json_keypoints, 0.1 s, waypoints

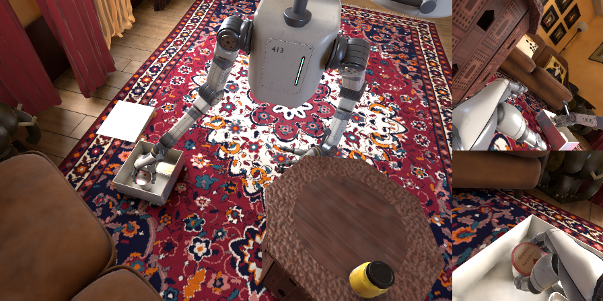R 355 -471 54, 42 6 -91, 29 -95 7, 54, tips 15 12 124, 21 81 125, 4 81 126, -12 76 122, -28 78 110. L 161 68 205, 10 -99 -9, -97 -8 -23, 96, tips 15 12 123, 21 -106 124, 4 -106 125, -13 -107 122, -28 -104 102. Camera 843 16 1072, -59 -15 -79, -29 96 3
{"right": {"points": [305.0, -478.6, 162.4, 344.0, -435.9, 50.9, 365.6, -506.6, 56.1], "thumb": [15.4, 11.6, 124.4], "index": [21.0, 81.0, 124.9], "middle": [4.0, 80.5, 125.7], "ring": [-12.4, 76.0, 121.8], "little": [-27.6, 78.1, 109.6]}, "left": {"points": [148.9, 187.1, 216.1, 105.1, 63.6, 191.7, 217.5, 72.8, 218.8], "thumb": [15.0, 12.0, 123.1], "index": [21.1, -105.7, 124.2], "middle": [4.0, -106.2, 125.3], "ring": [-12.6, -106.9, 121.5], "little": [-28.1, -104.4, 102.2]}}

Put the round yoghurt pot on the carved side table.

{"right": {"points": [304.5, -479.0, 179.1, 346.0, -443.3, 68.4, 363.1, -498.7, 72.2], "thumb": [16.5, 34.6, 121.4], "index": [20.2, 68.5, 124.1], "middle": [3.9, 72.2, 124.5], "ring": [-12.4, 74.3, 121.8], "little": [-27.6, 76.2, 109.5]}}
